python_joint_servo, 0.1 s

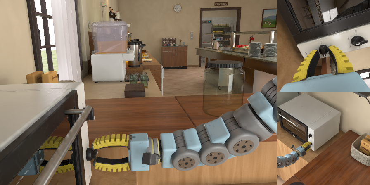R joints -7 10 10 4 -6 15 113, 802 -129 21, 100 1 0, 0 -2 100, 30. Torso joints 468. Camera 692 406 303, -1 -97 -23, -100 1 -3
arm.servo_j([-0.120, 0.168, 0.183, 0.064, -0.100, 0.268, 1.977])
arm.gripper.move(0.030)
torso.move(0.468)

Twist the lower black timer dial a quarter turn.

arm.servo_j([-0.112, 0.145, 0.181, 0.095, -0.083, 0.249, 1.977])
arm.gripper.move(0.070)
